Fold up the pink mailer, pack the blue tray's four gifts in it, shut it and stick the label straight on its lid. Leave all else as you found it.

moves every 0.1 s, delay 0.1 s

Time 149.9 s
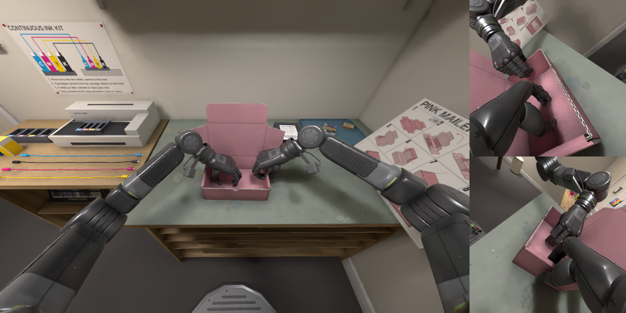C544 R524617341493600502400493501005t514528627i519548612m504548616r490538555l478538554e605578289 L489623341502600501400502501038t514477624i522423626m505425625r491462558l479462554e413598292 E499538

hold
hold
hold
Rt501484498i498513506m499512506r501498505
Rt504485498m499511505r501499506
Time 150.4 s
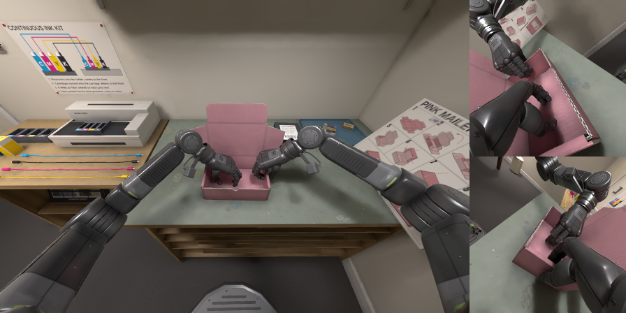C544 R524617341493600502400493501005t514528627i519548612m504548616r490539556l478538554e605578289 L489623341502600501400502501038t514477624i522423626m505425625r491462558l479462554e413598292 E499538

Rt506487498i499513506m501513507r501499508
Rt501489498i499514505m500512503r500500509
Rt497496500i498514504m500511502
Rt496499500i498513502m499510500r499500509
Rt498502500m499509500r498500508
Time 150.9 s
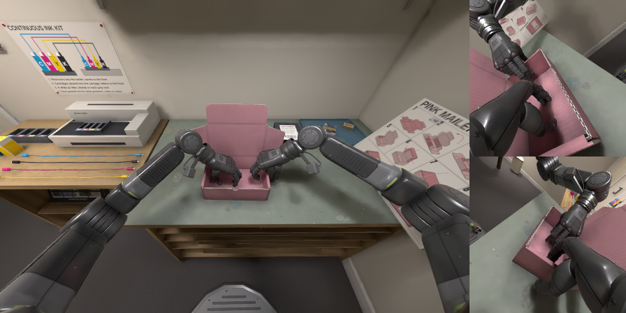C544 R524617341493600503400493501043t517510624i517569621m503567624r491539556l478538554e605578289 L489623340502600501400502501038t514477624i522423626m505425625r491462558l479462554e413598292 E499538

Rt499502500r498499508
Rr499499507
hold
Rr501499506
Rr502498505
Rr502498505
R504512500r502498505
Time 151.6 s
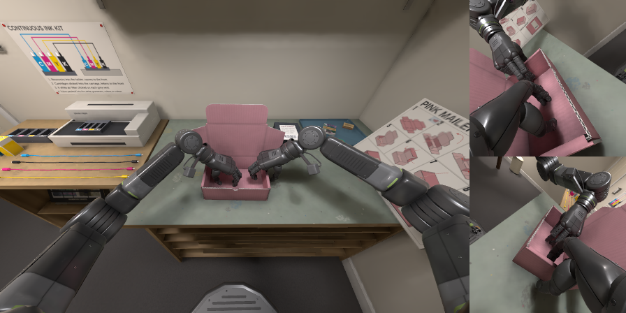C544 R524617341492600503400492501049t514512625i516576621m502576624r490539557l478538554e606578289 L489623340502600501400502501038t514477624i522423626m505425625r491462558l479462554e412598292 E499538

R505505500r501498505
R504498500r500498505
R503492500r499497504
R502491501r497497501
R500493501t500503500i501500501m500499501r498500498
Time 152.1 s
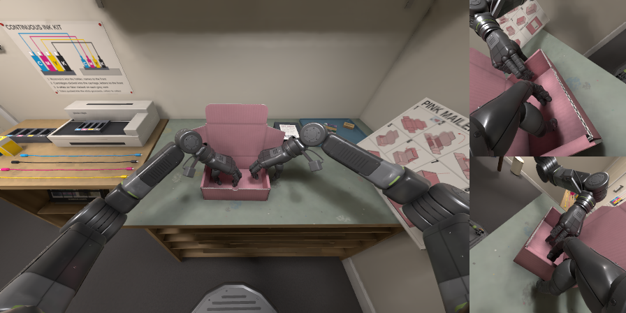C545 R525615340493600500400493501049t514512625i516576621m502576624r491536562l479538554e605577288 L489623340502600501400502501038t515478624i523424626m505425625r491462558l479462554e412597291 E499538

Rt500505500i503498502m501499501r499502497
Rt501506500i504497502r501502497
Ri504497502
Rt500503500i502500502
Ri501501502m501500501
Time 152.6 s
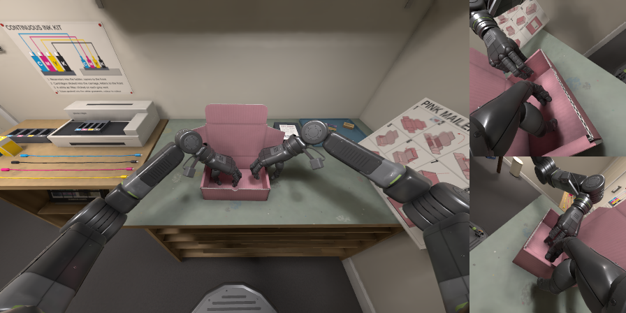C544 R525614340492600499400492502041t515518625i520574624m503575625r490537559l478538554e605577289 L489623340502600501400502501038t515478624i523424626m505425625r491462558l479462554e412597291 E499538

hold
R499501500t500501500
hold
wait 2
R500487500500508500500 L497496497500495499500
R500474499499516499500 L496476497501489496500
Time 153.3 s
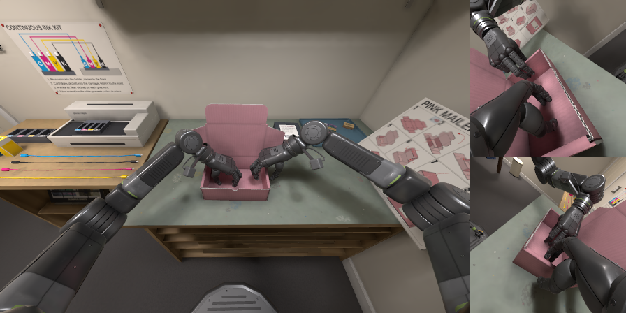C544 R525614340492600499400492502041t515519625i521575625m504575626r490537559l478538554e605577289 L489623340502600501400502501038t515478624i523424626m505425625r491462558l479462554e412597291 E499538

R499467497499519499500e512480495 L498456497503486493500t501504501i498499499
R500468495500519500500 L498449495503487493500
R506472494500519500500 L492452492503487493500
R512478495499519500500 L483458490502486493500t500501500
R519484494499519499500 L471466486502486492500
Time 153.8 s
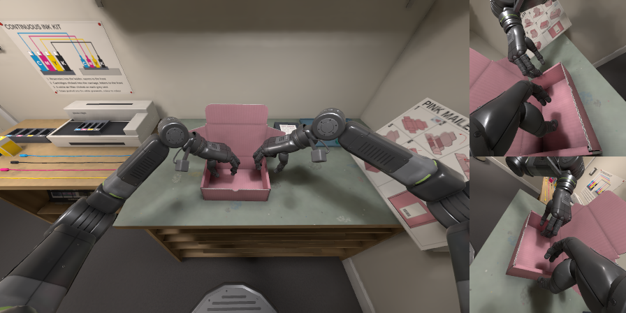C545 R526599338493600501406493533041t515519625i521575625m504575626r490537559l478538554e611569285 L488604338511599505403512480040t515480625i521425625m505425625r491462558l479462554e405595289 E499538

R524489493499519499500 L463473482502486492500
R528492491499519499500 L460477480502487493500
R530493491499519500500 L459476480502487493500
R530493491499519500500 L460477481502487493500
R530493492499519499500 L463478482501487493500
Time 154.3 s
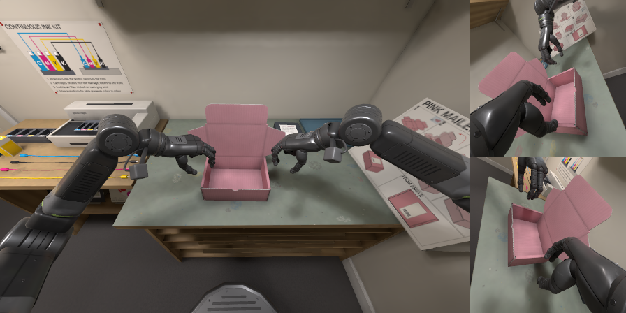C545 R539593335494600501422494563041t515519625i521575625m504575626r490537559l478538554e621564274 L470589329523596514414526457040t515480625i521425625m505425625r491462558l479462554e388593275 E499538

R530492492499519499500 L477486488500492496500e478490476
R530493492499519499500 L491495495
R531493492499519499500 L499500499500500500500
R530493492499519499500
R530493492499519499500
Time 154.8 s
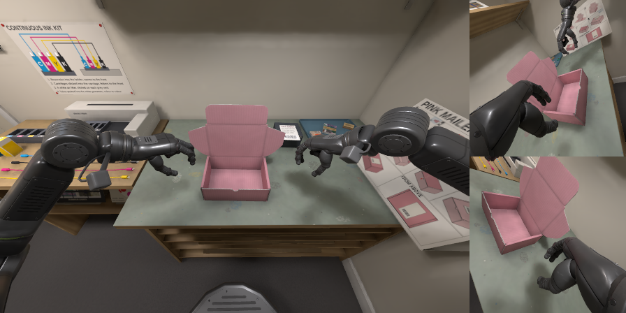C544 R555590331495600502449496586041t515519625i521575625m504575626r490537559l478538554e628560261 L460583325527595518421533448040t515480625i521425625m505425625r491462558l479462554e378590265 E499538

R529493492500519499500 L500499500
R529493492499519499500
R529492492499518500500
R530492492499518500500
R530492492499519499500
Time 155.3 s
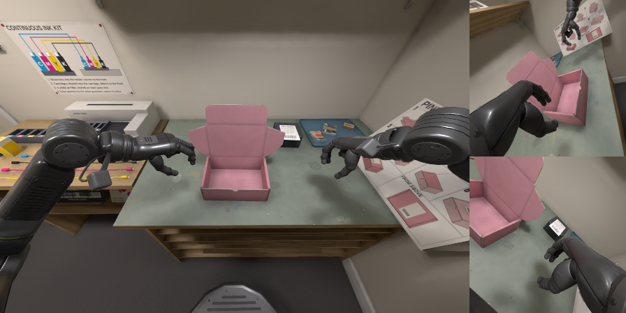C544 R570587328497600502481497598041t515519625i521575625m504575626r490537559l478538554e632556249 L460583325527595519421533448040t515480625i521425625m505425625r491462558l479462554e378590265 E499538

R529492492499519499500
R529493492499519499500
R530492492500519499500
R530492492500519499500
R529492492499519499500
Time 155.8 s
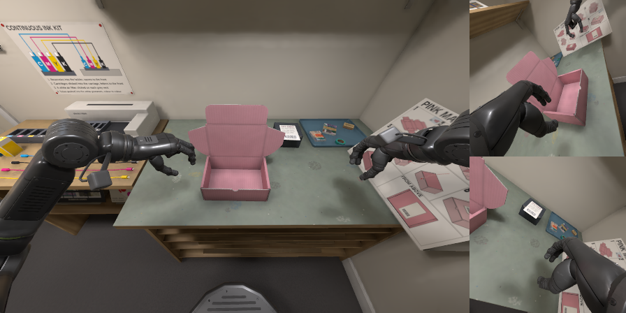C544 R586583323498600502516499599041t515519625i521575625m504575626r490537559l478538554e634554240 L460583325527595519421532448040t515480625i521425625m505425625r491462558l479462554e378590265 E499538

R530493492499519499500
R529493493499519499500
R529492492499519499500
R529492492499519499500
R527493493499518499500
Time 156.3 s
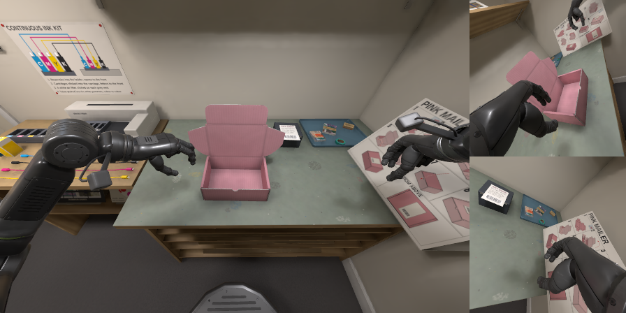C544 R602579320500600501548499588041t515519625i521575625m504575626r490537559l478538554e635552235 L460583325527595519421532448040t515480625i521425625m505425625r491462558l479462554e378590265 E499538

R518495495499512499500
hold
R500499500500500500500
hold
hold
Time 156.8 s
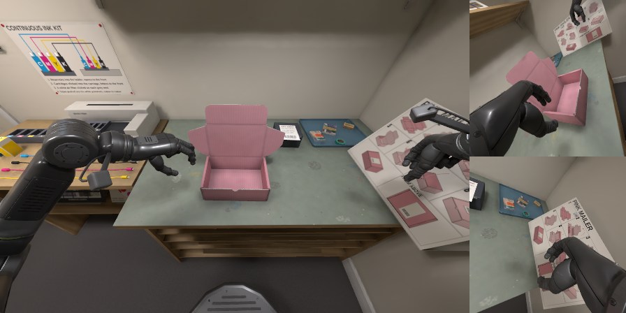C544 R610577318500600500562500578041t515519625i521575625m504575626r490537559l478538554e635552234 L460583325527595519421532448040t515480625i521425625m505425625r491462558l479462554e378590265 E499538

hold
hold
R499498499 L499499501
hold
hold
L499500500
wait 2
Rt500499500i500502501
Rt500493501i501509502m500505501r500501500
Rt500482501i502518501m501515501r500501501l501500502
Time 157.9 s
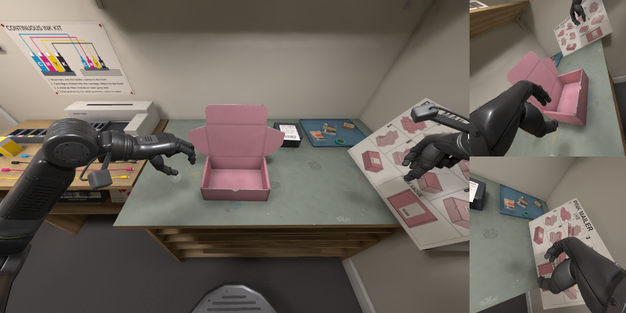C544 R610577318500600500562500578042t515519625i521576626m504575626r490537559l478538554e635552234 L460583326527595519421532448040t515480625i521425625m505425625r491462558l479462554e378590266 E499538

Rt500474499i503525498m501525500r500502504l500500503
Rt500476497m502525499r500501504
Ri501511498l500501504
Ri500505499r500500502
Rl501500502
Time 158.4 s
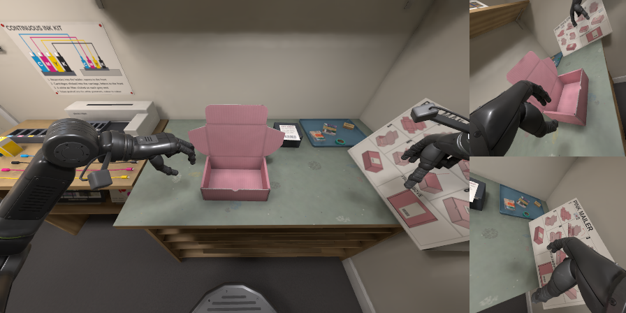C544 R610577318500600500562500578096t515489623i524604625m506605626r490539563l478539558e635552234 L460583326527595519421532448040t515480625i521425625m505425625r491462558l479462554e378590266 E499538

Rr500501501l500500501
Rr500501501
Rr500501501
Rr500501501
Rr500501501
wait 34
B500500501
B500498508
B501494522
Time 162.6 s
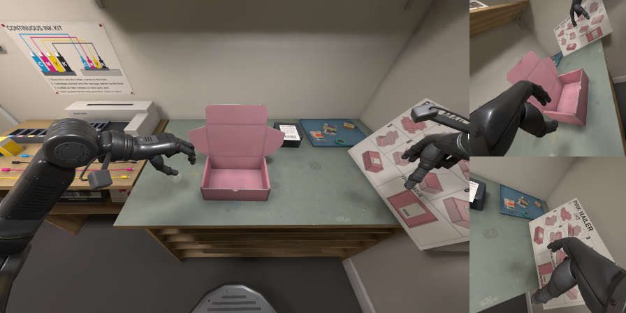C544 R610577318500600500562500578096t515488623i524605624m506606626r490541566l478539560e635552233 L460583326527595519421532448040t515480625i521425625m505425625r491462558l479462554e378590266 E499538

B502489538
B503485551
B504483560
B504481566
B504480569
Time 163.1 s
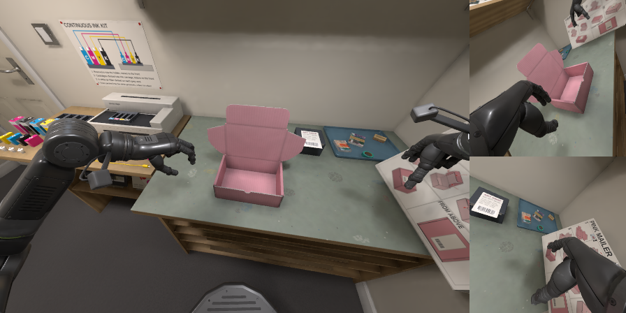C544 R610577318500600500562500578096t515488623i524605624m506606626r490541566l478539560e634552230 L460583326527595519421533448040t515480625i521425625m505425625r491462558l479462554e378590269 E499538

B504482566
B504483561
B503485552
B502489540
B501494524
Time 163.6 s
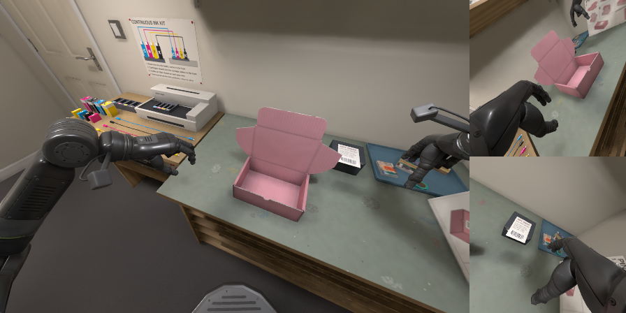C544 R610577318500600500562500578096t515488623i524605624m506606626r490541566l478539560e634552231 L460583326527595519421532448040t515480625i521425625m505425625r491462558l479462554e378590267 E499538

B501497510
hold
hold
hold
hold
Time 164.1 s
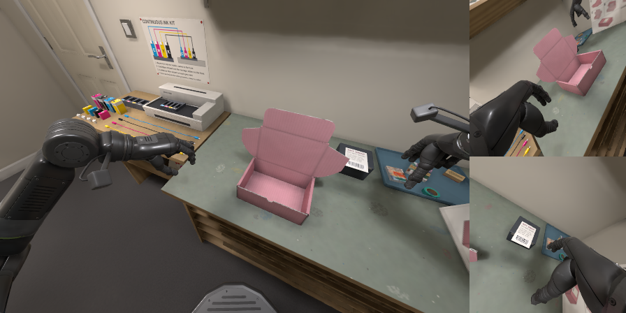C544 R610577318500600500562500578096t515488623i524605624m506606626r490541566l478539560e635552234 L460583326527595519421533448040t515480625i521425625m505425625r491462558l479462554e378590265 E499538

hold
R499500500 L499501500
R499506501e500505501 L499507500e498504500
R499515501499500500500e500513501 L499516501499500500500e496512502
R499523501e500516500 L499524501e494518502
R499526501e500515497 L499527501e494521501
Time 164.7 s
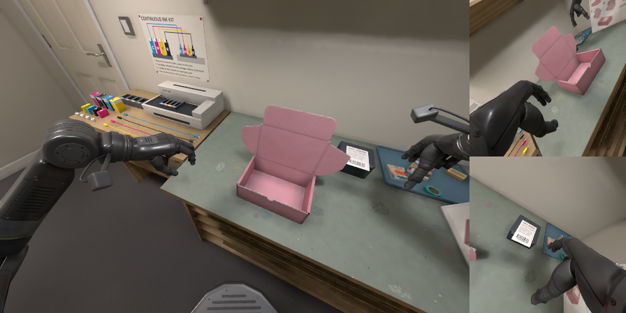C545 R610578316500600500562500578096t515488623i524605624m506606626r490541566l478539560e635551233 L460584324527595518421532447040t515480625i521425625m505425625r491462558l479462554e377589264 E499538

R499524500e499511495 L499524500e494520502
R499519499e498509494 L499519499e494519504
R499512498e498507494 L500512498e495517508
R500503498501500500500e498500494 L500503498501500500500e496508506
R500498498e498496496
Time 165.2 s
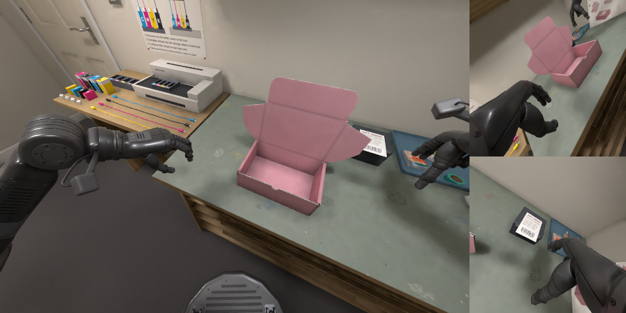C549 R610575308500600499562501578096t515488623i524605624m506606626r490541566l478539560e634543222 L460581316527595518421532447040t515480625i521425625m505425625r491462558l479462554e374585258 E499538

hold
hold
hold
hold
hold
hold
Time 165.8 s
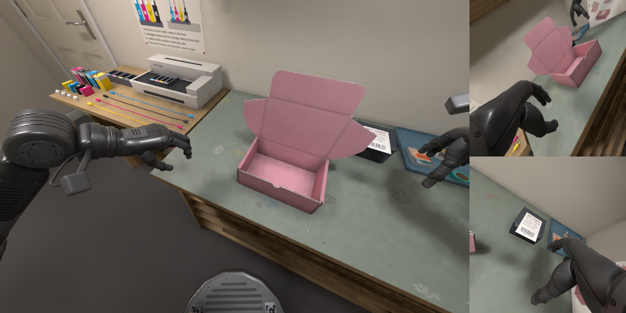C549 R610573307500600500562500578096t515488623i524605624m506606626r490541566l478539560e634540220 L460579315526595518421532448040t515480625i521425625m505425625r491462558l479462554e374584257 E499538

E493498
E472493
E441486
E408478
E384472
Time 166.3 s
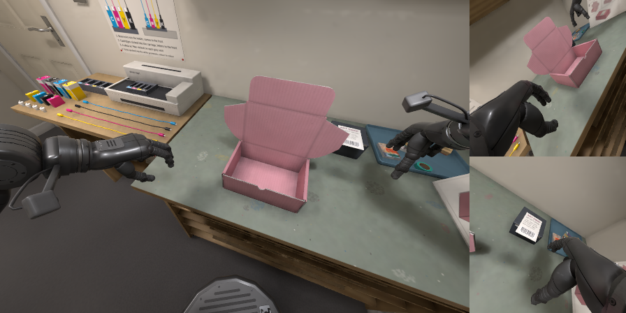C547 R597574322500600500550500587096t515488623i524605624m506606626r490541566l478539560e634541240 L448580308523595522430532436040t515480625i521425625m505425625r491462558l479462554e371585238 E490536

E373470
E377471
E398475
E431483
hold
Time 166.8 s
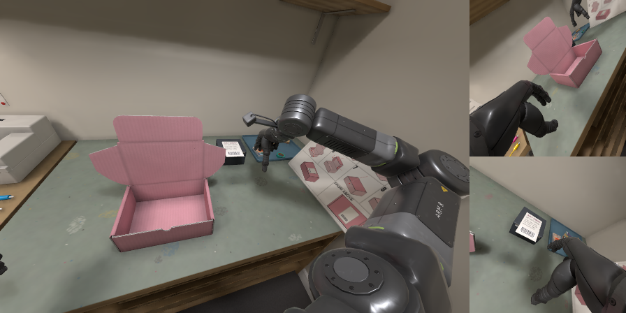C535 R525578362500600500490500600096t515488623i524605624m506606626r490541566l478539560e603545316 L412585263506595532480532408040t515480625i521425625m505425625r491462558l479462554e390589162 E454527

hold
hold
hold
hold
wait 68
R505502520500502500500
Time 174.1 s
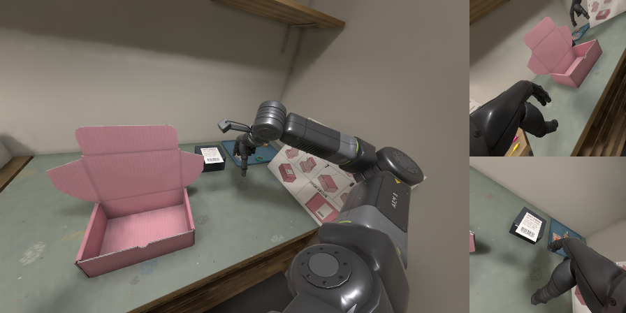C533 R514579364500600500482500598096t515488623i524605624m506606626r490541566l478539560e595546324 L409585256503595532488532406040t515480625i521425625m505425625r491462558l479462554e396590153 E450526

R510506540500503500500
R513509551500504500500
R513509551501505500500
R513508550501505500500
R513508550501504500500
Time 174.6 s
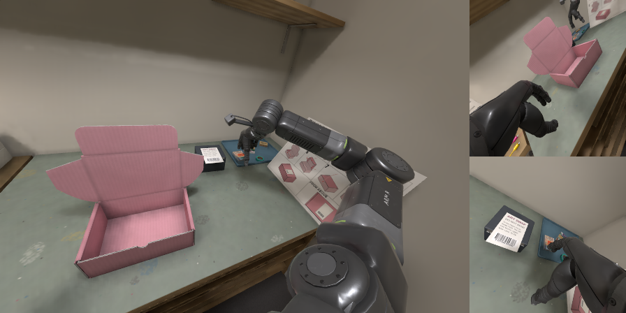C533 R519583385500600500488500599096t515488623i524605624m506606626r490541566l478539560e593548326 L409585256503595532488532406040t515480625i521425625m505425625r491462558l479462554e396590153 E450526

R513507551501504500500
R512507551501504500500
R512508550501505500500
R513508550501505500500
R513507550501505500500
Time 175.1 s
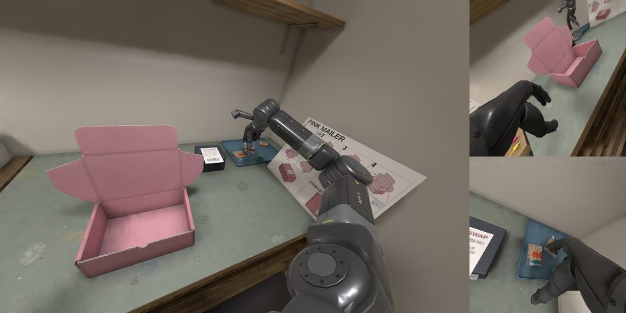C533 R526588412500600499496501600096t515488623i524605624m506606626r490541566l478539560e584561334 L409585256503595532488532406040t515480625i521425625m505425625r491462558l479462554e396590153 E450526

R513507550501504500500
R512507549502504500500
R512507548502505500500
R510506540501504500500
R508504532501503499500
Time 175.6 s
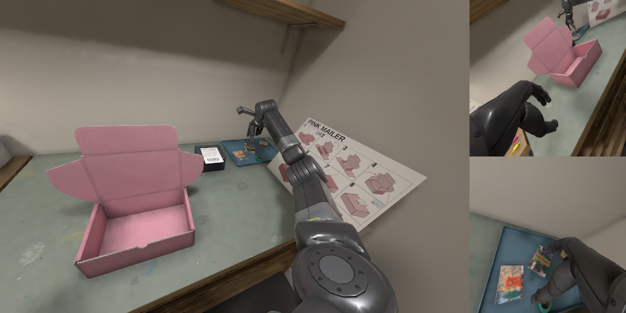C533 R532593437499600499504501600096t515488623i524605624m506606626r490541566l478539560e563570343 L409585256503595532488532406040t515480625i521425625m505425625r491462558l479462554e396590153 E450526

R507502527502502499500
R506501522502502499500
R503500512
hold
hold
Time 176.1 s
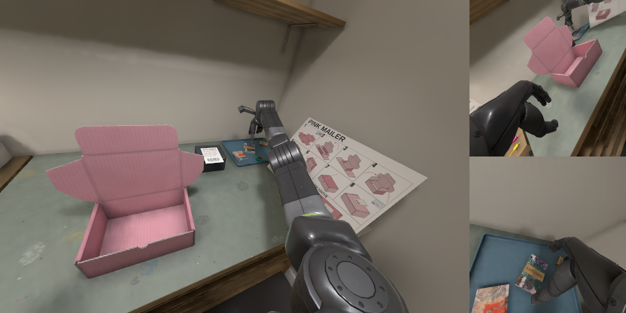C533 R535595448500600500507500600096t515488623i524605624m506606626r490541566l478539560e546561348 L409585256503595532488532406040t515480625i521425625m505425625r491462558l479462554e396590153 E450526

R500498499
hold
hold
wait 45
R503514497
R505529497499501500500
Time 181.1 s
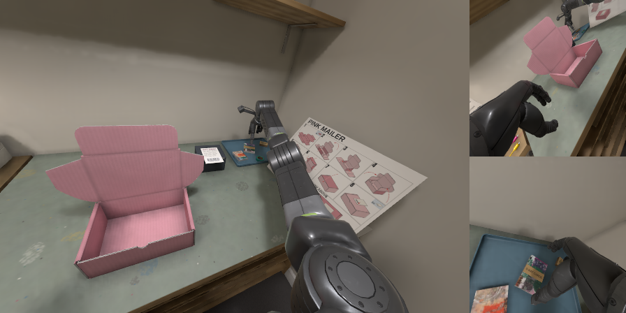C533 R535595448500600501507499600096t515488623i524605624m506606626r490541566l478539560e546562348 L409585256503595532488532406040t515480625i521425625m505425625r491462558l479462554e396590153 E450526

R505530498
R501521498
R500517498
R500515498
R500508498
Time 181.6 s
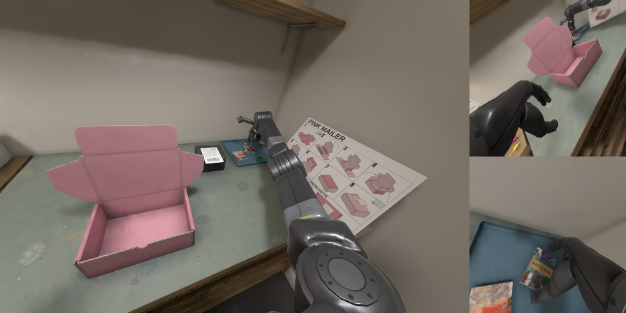C533 R536608448500600500508500600096t515488623i524605624m506606626r490541566l478539560e548569347 L409585256503595532488532406040t515480625i521425625m505425625r491462558l479462554e396590153 E450526

R500502498
hold
R500499499
hold
hold
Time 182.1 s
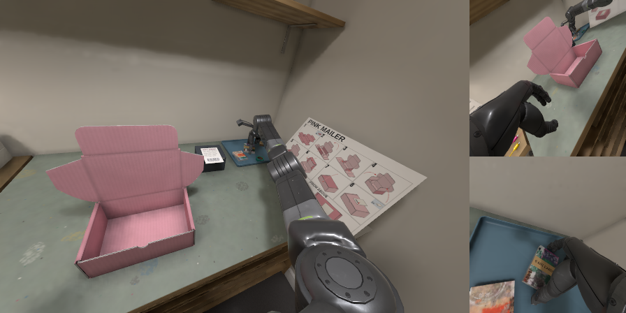C533 R536610448500600500508500600096t515488623i524605624m506606625r490541566l478539560e549570347 L409585256503595532488532406040t515480625i521425625m505425625r491462558l479462554e396590153 E450526

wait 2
Rt500510502i500493501m500496500
Ri500492501
Rt500509501i500493501m500495500
Rt500505500i500495500m500495500
Rt500499500i501500500m500494500
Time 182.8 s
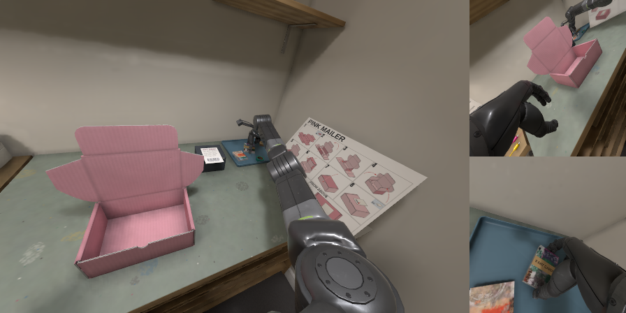C533 R536610448500600500507500600089t515497624i524599625m506603625r490541566l478539560e548570347 L409585256503595532488532406040t515480625i521425625m505425625r491462558l479462554e396590153 E450526

Rm500494500
Ri500501500m500494500
Rm500494500
Rm500494501
Rt500503501i500498501m500498501
Rt500510502i500495501m500496501r500500499l501501498
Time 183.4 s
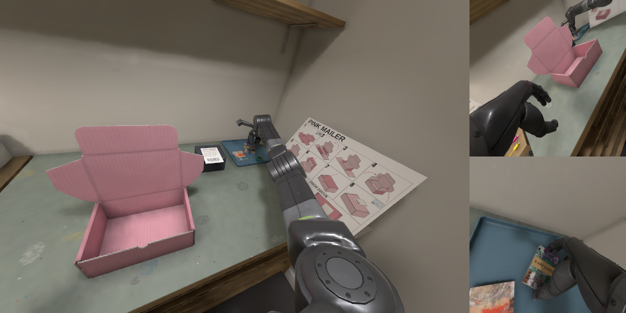C533 R536610448500600500507500600088t515495624i524599625m506597625r490541566l478539560e548570347 L409585256503595532488532406040t515480625i521425625m505425625r491462558l479462554e396590153 E450526

Rt501516502i499492501m500494500r500500497
R500497498t500516501m500492500l501501497
R500491499r500500497
R500482499t500514501i500493501r500500497l500500498
R500470498l500500498
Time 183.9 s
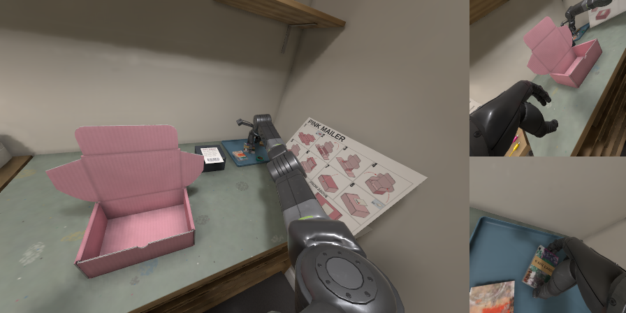C533 R536609448500600500508500600084t515498625i523597625m506597625r490541563l479540557e548569347 L409585256503595532488532406040t515480625i521425625m505425625r491462558l479462554e396590153 E450526

R501469498r500500497l500500498
R501480498
R500493498r500500497l500501498
hold
hold
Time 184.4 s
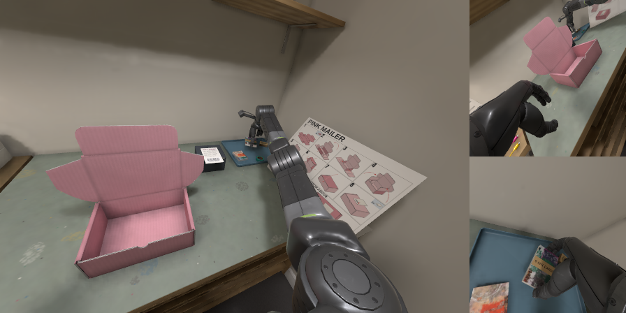C533 R536600448500600500508500600084t515498625i524597626m506597625r491540559l479540554e548565348 L409585256503595532488532406040t515480625i521425625m505425625r491462558l479462554e396590153 E450526

Rr499501498l500501498
hold
hold
R500497498r500502499
hold
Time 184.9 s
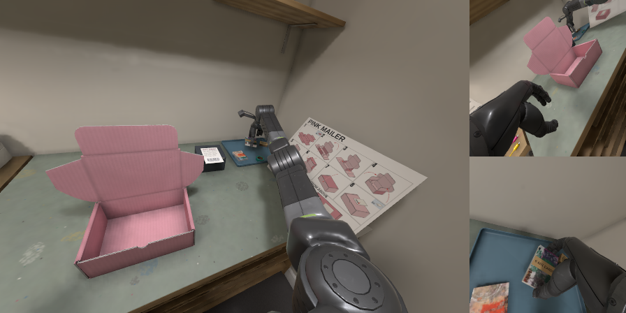C533 R536600448500600500507500600084t515498625i524597626m506597625r490541556l478542551e548565347 L409585256503595532488532406040t515480625i521425625m505425625r491462558l479462554e396590153 E450526

hold
hold
R497486487501498500500e521507496
R493474474501496500500e536510494
R490469463500495500500
R488469457499494501500
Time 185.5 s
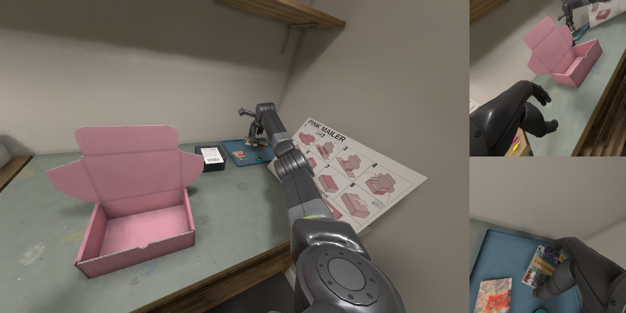C533 R535595443500600501505499600084t515498625i524597626m506597625r490543556l478542551e556567346 L409586256504595532488532406040t515480625i521425625m505425625r491462558l479462554e396590152 E450526

R487473452499491501500
R487481447499488500500
R487489444499486500500
R486493442499485501500
R486494442499485501500
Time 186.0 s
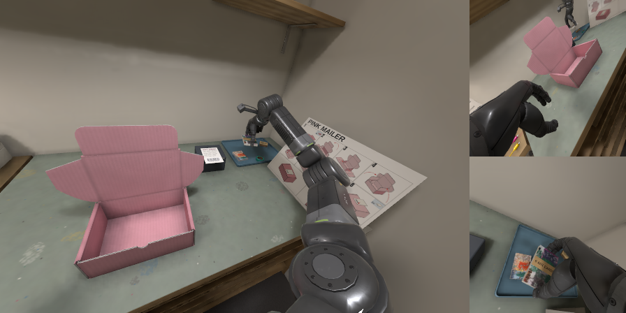C533 R528584419501600501488499599084t515498625i524597626m506597625r490543556l478542551e578565338 L409585256504595532488532406040t515480625i521425625m505425625r491462558l479462554e396590153 E450526

R486494442499485501500e537451470
R486495441499485501500
R487496441499486501500
R487497442499486500500
R487496444499486501500
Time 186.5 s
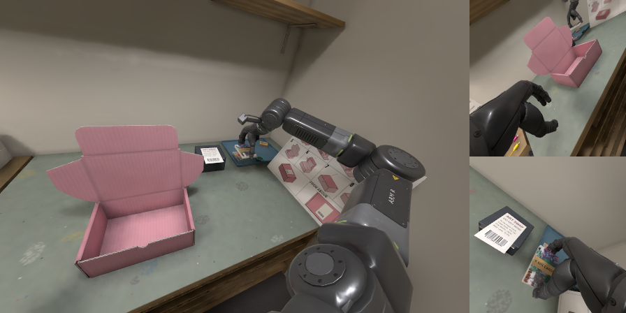C533 R521583390500600501463499593084t515498625i524597626m506597625r490543556l478542551e596543323 L409586256504595532488532406040t515480625i521425625m505425625r491462558l479462554e396590153 E450526

R486496445499485501500
R487497447499483500500
R487497449499481500500
R487498451499480501500
R487498453499480501500
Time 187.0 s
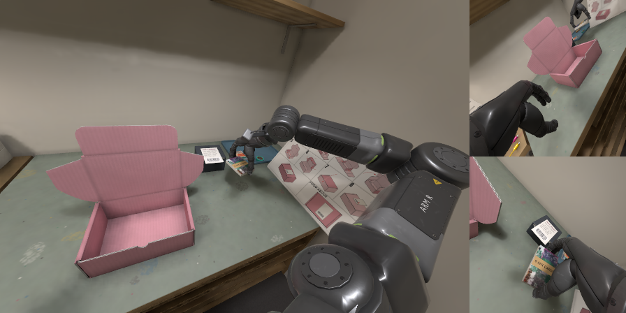C533 R515582363501600501438500579084t515498625i524597626m506597625r490543556l478542551e602535312 L409586256503595532488532406040t515480625i521425625m505425625r491462558l479462554e396590153 E450526

R487499452499480500500
R485499453500480500500
R483499456500480500500
R479498462499480500500
R475499469499479500500e488519526
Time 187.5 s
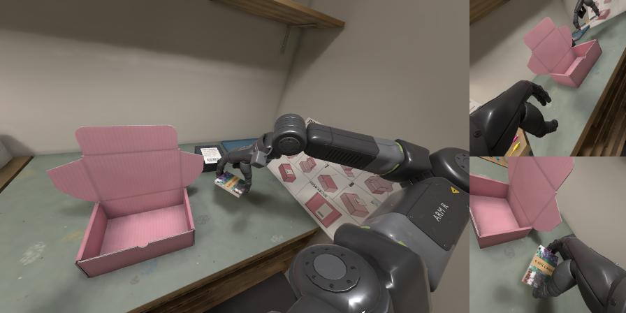C533 R508582339500600501415500552084t515498625i524597626m506597625r490543556l478542551e605536309 L409585256503595532488532406040t515480625i521425625m505425625r491462558l479462554e396590153 E450526

R470500475499479500500e479525537
R466500481500480501500e469536545
R463499484500481501500
R462499486500480500500
R462500486499480500500
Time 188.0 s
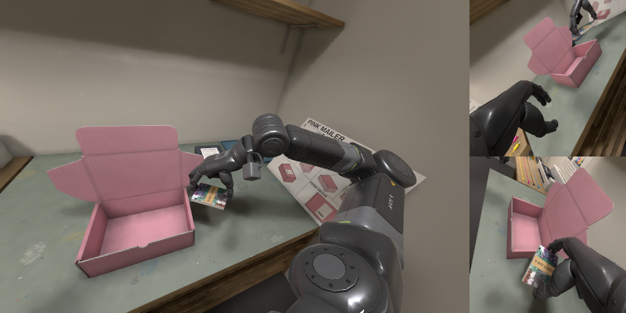C533 R492582326500600501402500518084t515498625i524597626m506597625r490543556l478542551e592551328 L409586256503595532488532406040t515480625i521425625m505425625r491462558l479462554e396590153 E450526

R461500486500480500500
R459500484500481500500
R454500482500482500500
R450500482500484500500
R447501482501484501500
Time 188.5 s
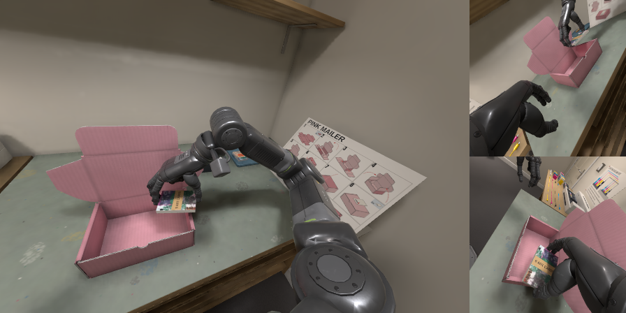C533 R471582319500600499401500484084t515498625i524597626m506597625r490543556l478542551e558574345 L409586256503595532488532406040t515480625i521425625m505425625r491462558l479462554e396590153 E450526

R451510483501486501500
R462525486500489501500
R476540491500493501500
R490550497t499513501i500492501
R498548499
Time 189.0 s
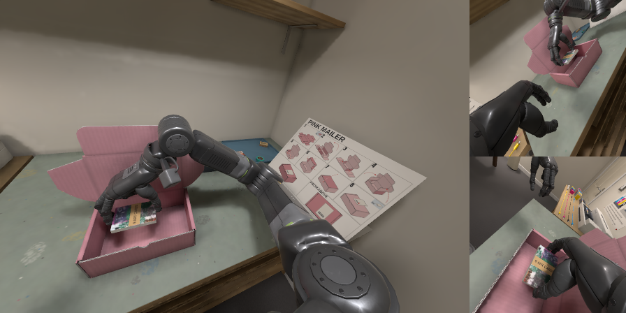C533 R449592312500600500407500462084t515498625i524597626m506597625r490543556l478542551e534583345 L410586256504595532488532406040t515480625i521425625m505425625r491462558l479462554e397590153 E450526

R502533500
R502518500
R501513500
R501510500t501514502i499493501
R501505500
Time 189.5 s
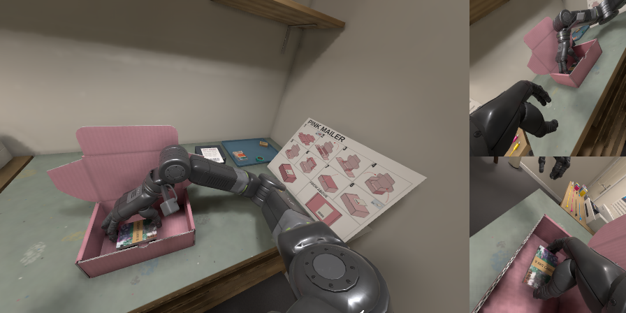C533 R448609312500600500408500462084t514497624i524596626m506597625r490543556l478542551e538590342 L409586256503595532488532406040t515480625i521425625m505425625r491462558l479462554e397590153 E450526

hold
hold
R501499499
hold
hold
R501500500
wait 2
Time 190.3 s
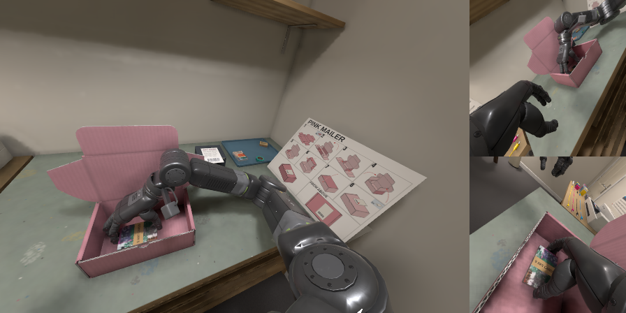C533 R448610312500600500408500462084t514497625i524596626m506597625r490543556l478542551e539591342 L409586256504595532488532406040t515480625i521425625m505425625r491462558l479462554e397590153 E450526

hold
R501499500t501508501i500496501m500496500
Rt500501500i500499500m500499500
Rt500499500i500501500m500501500
Rt500499500i500502500m500502500
Rt500499500i500503500m500503500
